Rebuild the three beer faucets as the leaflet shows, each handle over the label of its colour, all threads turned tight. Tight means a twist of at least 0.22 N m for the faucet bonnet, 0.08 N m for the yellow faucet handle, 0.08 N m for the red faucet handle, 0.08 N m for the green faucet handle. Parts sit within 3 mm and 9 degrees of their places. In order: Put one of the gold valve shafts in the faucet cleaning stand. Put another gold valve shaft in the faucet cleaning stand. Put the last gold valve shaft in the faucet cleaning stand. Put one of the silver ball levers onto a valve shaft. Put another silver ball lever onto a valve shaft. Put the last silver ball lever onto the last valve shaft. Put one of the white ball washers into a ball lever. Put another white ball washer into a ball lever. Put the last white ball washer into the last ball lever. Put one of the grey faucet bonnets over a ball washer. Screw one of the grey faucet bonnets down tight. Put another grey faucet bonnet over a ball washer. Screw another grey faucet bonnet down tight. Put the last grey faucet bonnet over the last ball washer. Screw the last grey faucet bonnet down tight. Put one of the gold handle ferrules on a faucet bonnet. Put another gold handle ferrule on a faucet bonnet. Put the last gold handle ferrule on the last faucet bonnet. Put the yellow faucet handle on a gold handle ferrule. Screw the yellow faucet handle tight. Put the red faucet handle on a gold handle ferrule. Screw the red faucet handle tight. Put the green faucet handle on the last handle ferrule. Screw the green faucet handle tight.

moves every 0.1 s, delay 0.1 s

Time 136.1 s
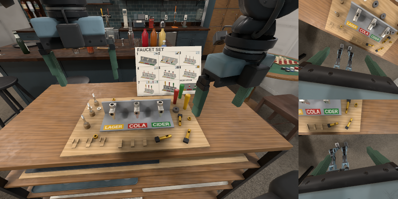C538 R541549305500600500596500529110e609485269 L463535316500600500596500529110e413499260 E483538

hold
B505501495
B516505483
B531509469
B544511457
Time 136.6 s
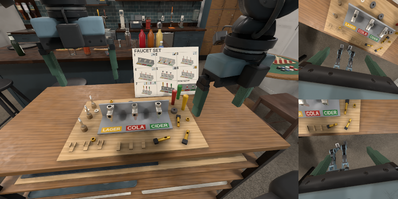C537 R541549305500600501596500529110e608485270 L463534316500600501596500529110e412499259 E483538

B550512450
B550512451
B543511457
B530508469
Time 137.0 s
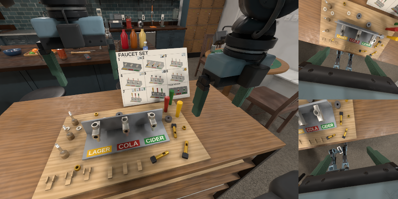C538 R541550305500600500596500529110e610485268 L463535315500600500596500529110e414499256 E483538

B514504485
hold
hold
hold
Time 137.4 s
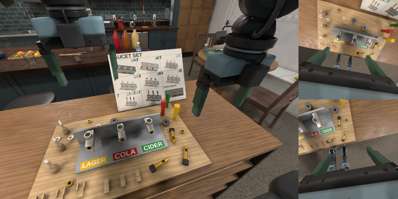C538 R541549305500600500596500529110e609485269 L463535316500600500596500529110e413499260 E483538

hold
hold
hold
hold
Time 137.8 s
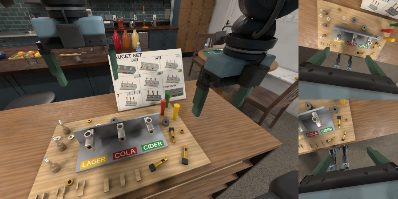C538 R541550305500600500596500529110e609485269 L463535315500600500596500529110e413499260 E483538

hold
hold
hold
E512509
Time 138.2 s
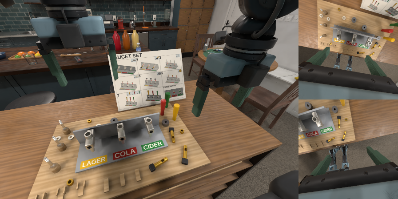C538 R541549305500600500596500529110e609485269 L463535316500600500596499529110e413499260 E483538

E535528
E558547
E565553
E549540
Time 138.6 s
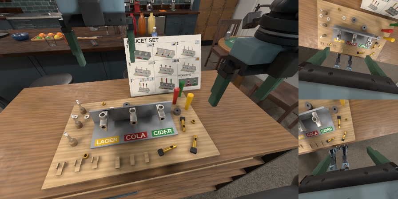C545 R552547299500600500599500514110e614482253 L477532322500600500599500514110e419496275 E492545

hold
hold
hold
hold
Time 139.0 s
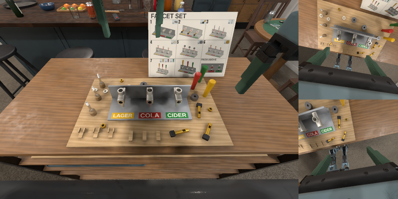C551 R561545293500600500600500501110e616480240 L490530325500600500600500501110e425494286 E500551

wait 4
R502499500500501500500
R505498501501502501500
R507497501501503501500
R509497501502504501500e505502491
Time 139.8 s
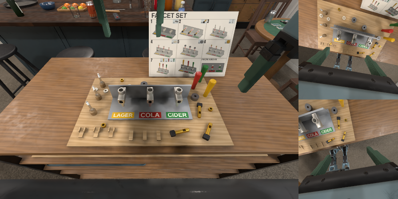C551 R562544294500600501600500500110e617480239 L490530325501600500600499501110e425494286 E500551

R511496501502505502500e506503488
R514495501502505503500e509505487
R517495501502506503500e511507486
R518495501503507503500e511508484
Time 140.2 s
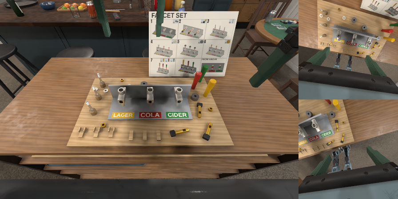C551 R567542294497600504600504493110e620482234 L490530325501600500600499501110e425494286 E500551

R519496501503508504500e512510483
R520496500503508505500e514512482
R521496499503508505500e515514482
R522497499503509506500e515517481
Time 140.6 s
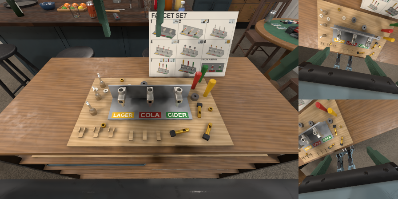C551 R577540294490599510597512480110e626487227 L490530325501600500600499501110e425494286 E500551

R522499499503509507500e515520482
R521501498502508508500e515522483
R520503498502508508500e515524485
R519505499502507508500e515527487
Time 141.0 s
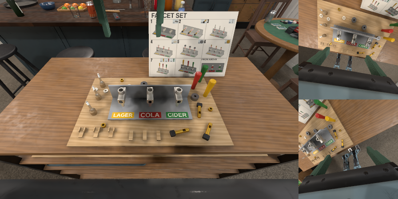C551 R586540294480597515592524468110e633496219 L490530325501600500600499501110e425494286 E500551

R516506499502506509500e514529489
R513508500501506510500
R510510501500505510500
R507512503500503510500e512532500
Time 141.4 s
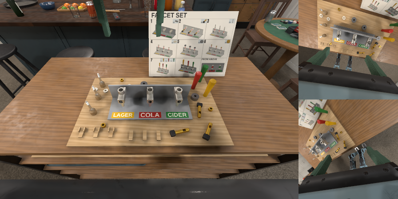C551 R593543293468592520583538460110e640509214 L490530325501600500600499501110e425494286 E500551

R503512505500502510500e512535504
R498513506500501509500e510534508
R494513507500499508500e507531513
R489513508499498508500e506531515
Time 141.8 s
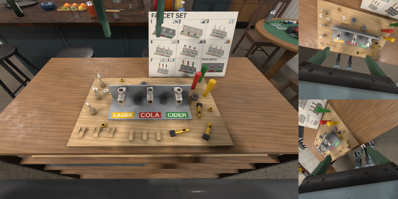C551 R594549296455587521576550458110e644524215 L490530325501600500600499501110e425494286 E500551

R486512510499497508500e504529521
R483510511499495506500
R479510512498494505500
R476509512498493504500e498518531 Le500500500
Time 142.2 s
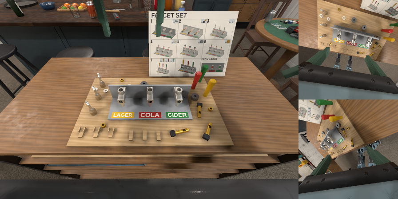C551 R587553300444581517572557462110e646536224 L490530325500600500600499501110e425494286 E500551

R475507512499493502500e496512531
R471506512499491500500e495507535
R471507511499491498500e492504536
R472505510499491497500e491500534
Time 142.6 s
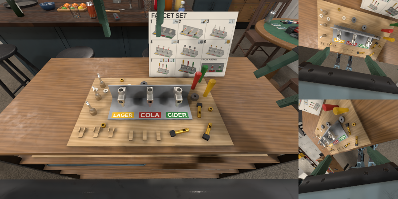C551 R576557305441581508575558469110e644542238 L490530325500600500600500501110e425494286 E500551

R473504508499491496500e489495533
R475504507499491494500e488492532
R476504507500491493500e487488530
R478503507501492491500e486484528
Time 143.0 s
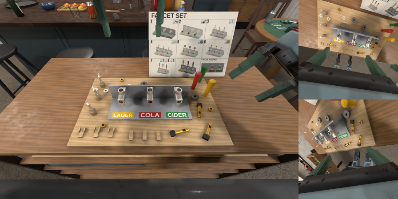C551 R564559309447585498583552479110e640540253 L490530325500600500600500501110e425494286 E500551

R481501506501492490500e485481526
R484502505501493490500e485481523
R486502505501494489500e485480521
R489501505501495489500e485478517 Le500500500
